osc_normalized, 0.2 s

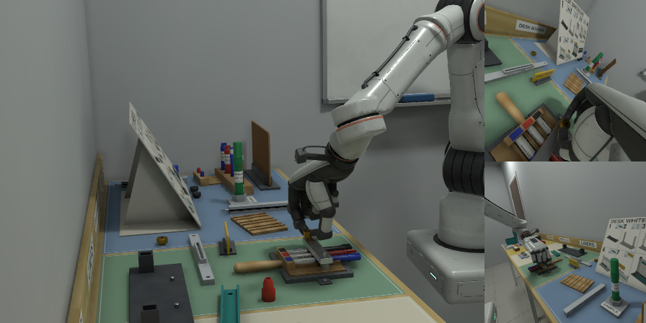R 477 185 41, 1 0 -100, 37 -93 0, 9, tips 25 44 155, 25 85 156, 9 63 98, -14 59 88, -31 58 80. Base. Camera 682 1458 483, -5 -98 -21, -100 6 -3

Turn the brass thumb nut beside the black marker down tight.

[0.000, 0.000, 0.000, 0.000, 0.000, 0.000, 0.84, -0.006, -0.068, 0.012, -0.011, 0.064, 0.018, 0.000, 0.000, 0.000, 0.000, 0.000, 0.000, 0.000, 0.000, 0.000, 0.000, 0.000, 0.000]
